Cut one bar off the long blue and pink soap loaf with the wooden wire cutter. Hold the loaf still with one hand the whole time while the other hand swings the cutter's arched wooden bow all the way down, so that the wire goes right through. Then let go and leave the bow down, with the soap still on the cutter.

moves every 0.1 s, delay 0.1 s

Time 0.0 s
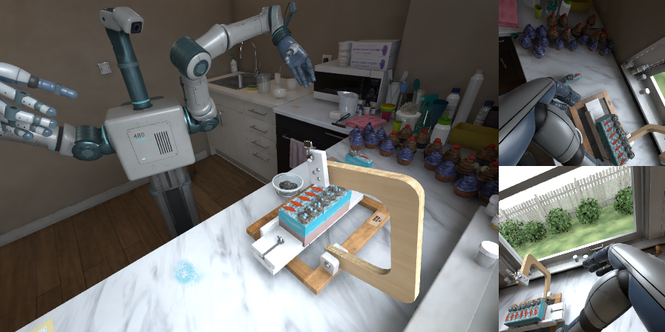C533 R421527343576557531533506406093t515490622i521603619m504605623r487605619l472601598e309542390 L538544448493547412426438473093t515510622i521397619m504395623r487394619l472398598e457525431

hold
Lt500502500i500498499m500499500
Lt500509498i500490495m500494497r500497499l500499500
Lt498518493i500480488m500485491r500491495l499494496
Lt500522487i500475482m500479485r500480487l499489492
Lt502519485i500484485m500480484r500480485l498483485
Lt500511489i500492490m500489490r500485487l498485484
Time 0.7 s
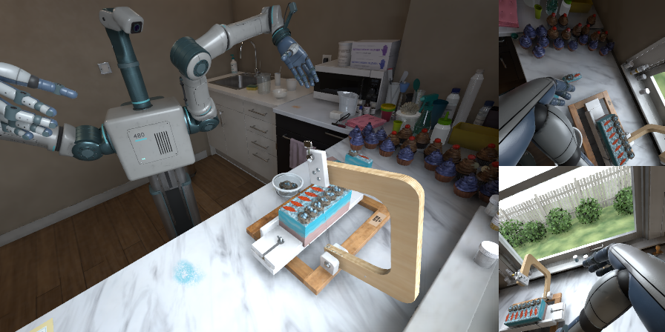C533 R421527343576557531533506406093t515490622i521603619m504605623r487605619l472601598e309542390 L538544448493547412426438473093t515532611i521372603m504375609r487377609l471388591e457525431

Lt500505494m500493494r500494494
Lm500497497r500495495
Rt500501500i500499500m500499500r500499500l500499500 Lt500499500i500502501m501500500r500499499
R507502503497499501500t500512500i500489503m500488500r500488500l500492504e503501496 L502503496500501499500t500491507i500512511m500513511r500512510l503510511
R518506507493497501500e508502491 L505507490500503498500t500489509m500512510r500512510
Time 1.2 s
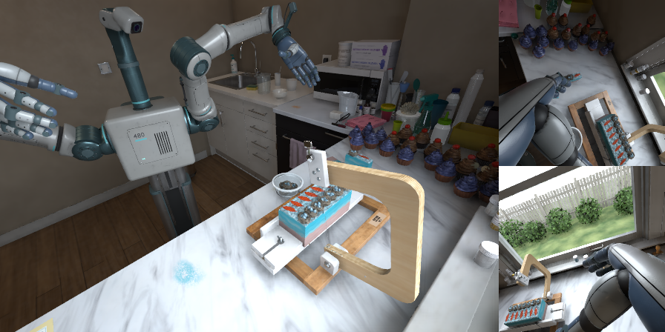C533 R422527344576558530534504406093t515493622i521601620m504602623r487602620l472600599e310542390 L538545448493547412426439473093t515535607i521373602m504371606r487372603l469379581e458525430

R530510511490494502500t500511500i500492502m500489500r500489500e513500487 L509512484501506496500t500488509i500512510m500512510r500511509l502506507
R539512515486493503500t500511500i500492502m500489500r500490499l501495502e518495489 L512517478501508495500t500491505l500503503
R542513516484492503500t500505500i500489501m500499500r500492500l501493503 L513519476501508494500t501494503m500501500l500501501
R542512517484492503500t501520499i499482501m500496500 L513519476501508494500t501484507i500508503m500504500
R540512516484492503500t500501500i500497500m500497500r500498500l500500501 L511518477501509493500t500499499i500501500m500501500
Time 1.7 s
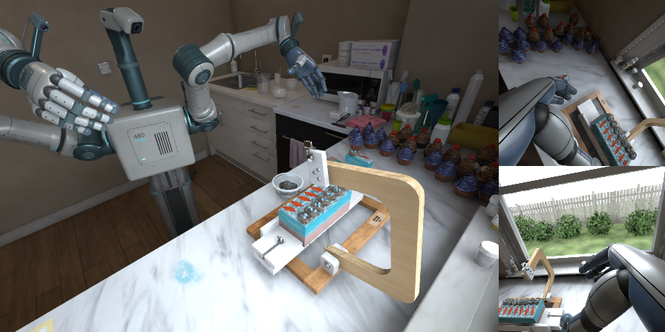C533 R442534350568570524547484413062t515510622i521583623m504590623r488586620l472588604e320538385 L544553436485549414417446483093t516519618i521386613m504383615r487382612l472388590e460530425

R538513515483492503500t500499500m500495500l500498501 L510518478501509493500t500498501i500503501m500503502
R537513514484492503500t500497500i500503500m500498500e526491495 L511517478502509494500t500490503i500506502m500505502
R537513513484492503500t501517497i500491500m500495499e528492494 L511517477502509494500t500503498i500498499m500498499
R536512512484492503500t500500499i500501500m500499500 L510517478501508493500t500506496i500496498m500498499
R535511512484492503500t500496500 L509517479501508493500
